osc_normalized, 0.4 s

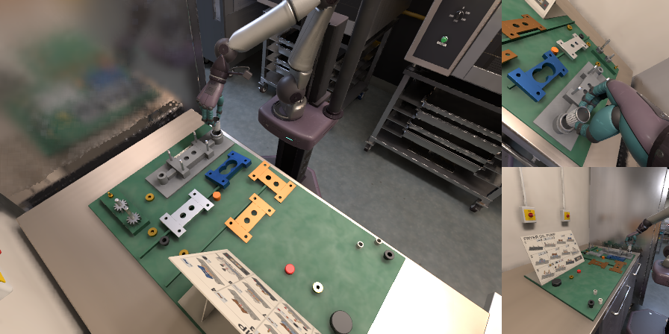R 367 -118 137, 0 1 -100, 99 17 0, 23, tips 15 26 124, 24 66 125, 6 64 125, -10 43 56, -22 42 51. Base. Camera 849 449 817, -47 -38 -79, -65 76 2

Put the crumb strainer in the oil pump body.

[0.004, 0.001, -0.001, 0.000, 0.000, 0.000, 0.82, 0.000, 0.000, 0.000, 0.000, 0.000, 0.000, 0.000, 0.000, 0.000, 0.000, 0.000, 0.000, 0.000, 0.000, 0.000, 0.000, 0.000, 0.000]
